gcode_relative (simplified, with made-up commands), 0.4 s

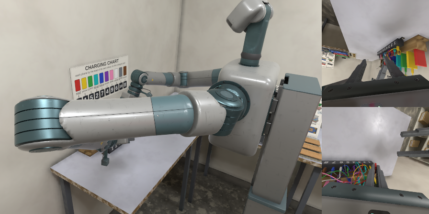R 599 33 177, 13 41 -90, -3 91 41, 7. L 504 130 173, 24 -82 -51, 88 41 -23, 69. Base. Camera -48 804 733, 44 -80 -41, -86 -50 6

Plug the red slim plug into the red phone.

T1 G91 G1 X25.2 Y32.5 Z15.6 A-7.9 B-6.8 C-1.4 S0.2
T2 G91 G1 X-29.9 Y40.7 Z8.7 A-3.8 B-0.6 C7.7 S69.5
